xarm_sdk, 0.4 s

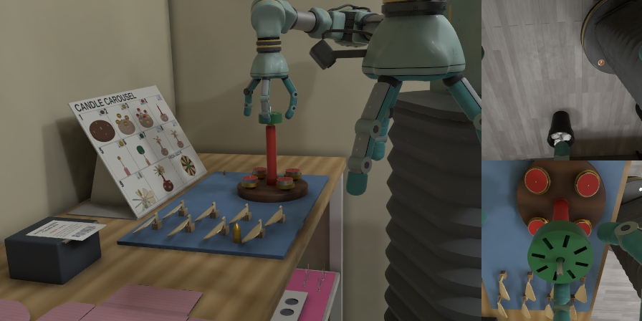R 339 -464 206, 0 0 -100, -60 80 0, 96, tips 0 -78 143, 39 22 147, -39 22 147. L 348 289 255, 0 0 -100, 0 -100 0, 142, tips 0 82 147, 71 -41 147, -71 -41 147. Base. Camera 590 781 389, -13 -96 -23, -99 15 -4
right.set_servo_cartesian([338.9, -463.7, 205.8, -180.0, -0.1, -143.1])
right.set_gripper_position(574)
right.move_thumb(0.0, -78.5, 143.3)
right.move_index(38.9, 22.1, 147.1)
right.move_middle(-38.8, 22.3, 146.8)
left.set_servo_cartesian([347.5, 288.8, 254.9, 180.0, 0.1, 0.0])
left.set_gripper_position(850)
left.move_thumb(0.0, 82.0, 146.6)
left.move_index(71.1, -41.1, 146.5)
left.move_middle(-71.1, -41.1, 146.5)
base.move(0.0, 0.0, 0.0)

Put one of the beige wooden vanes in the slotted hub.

right.set_servo_cartesian([358.8, -445.0, 240.7, -180.0, -0.1, -150.7])
right.set_gripper_position(627)
right.move_thumb(0.0, -91.6, 138.6)
right.move_index(39.3, 21.5, 146.9)
right.move_middle(-39.1, 22.4, 146.9)
left.set_servo_cartesian([347.4, 288.7, 255.0, 180.0, 0.1, 0.0])
